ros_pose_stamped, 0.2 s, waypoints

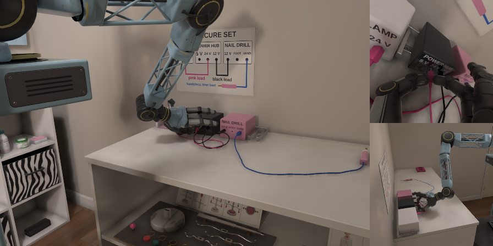R 827 170 41, 86 -20 -47, 14 -80 59, 6, tips 0 -17 158, 30 94 177, 0 12 160, -30 95 176. Base. Camera -128 -655 420, 70 66 -27, 68 -73 -4
pose: {position: {x: 0.8269, y: 0.1696, z: 0.0411}, orientation: {x: 0.830, y: 0.213, z: 0.458, w: 0.236}}
gripper: {position: 0.0059}
thumb: {thumb_x: 0.0000, thumb_y: -0.0170, thumb_z: 0.1582}
index: {index_x: 0.0303, index_y: 0.0940, index_z: 0.1766}
middle: {middle_x: 0.0000, middle_y: 0.0122, middle_z: 0.1604}
ring: {ring_x: -0.0303, ring_y: 0.0946, ring_z: 0.1763}
base: {forward: 0.0000, left: 0.0000, turn_left: 0.000}

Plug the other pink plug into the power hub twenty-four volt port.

pose: {position: {x: 0.8177, y: 0.1652, z: 0.0402}, orientation: {x: 0.832, y: 0.213, z: 0.455, w: 0.233}}
gripper: {position: 0.0000}
thumb: {thumb_x: 0.0000, thumb_y: -0.0080, thumb_z: 0.1532}
index: {index_x: 0.0303, index_y: 0.0931, index_z: 0.1766}
middle: {middle_x: 0.0000, middle_y: -0.0023, middle_z: 0.1523}
ring: {ring_x: -0.0303, ring_y: 0.0937, ring_z: 0.1763}
base: {forward: 0.0001, left: 0.0000, turn_left: 0.000}
